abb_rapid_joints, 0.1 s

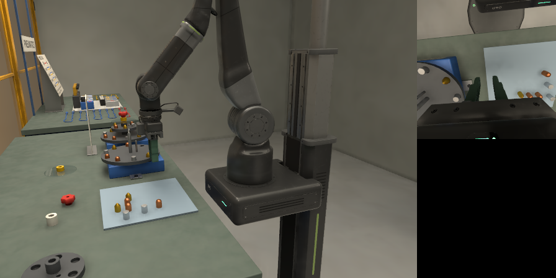R joints 9 20 120 -1 40 -8, 341 -114 91, -1 -1 -100, 0 100 -1, 26. Torso joints 480. Base. Camera 503 847 417, -33 -90 -27, -94 34 -2
MoveAbsJ [9.1,20.1,119.7,-1.1,40.5,-8.2], vmax, fine, tool0;
g_MoveTo 26.3;
Set_torso [479.9];
Set_base [0.0,0.0,0.0];

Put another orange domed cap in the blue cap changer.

MoveAbsJ [-1.2,20.3,121.2,-0.3,38.8,1.4], vmax, fine, tool0;
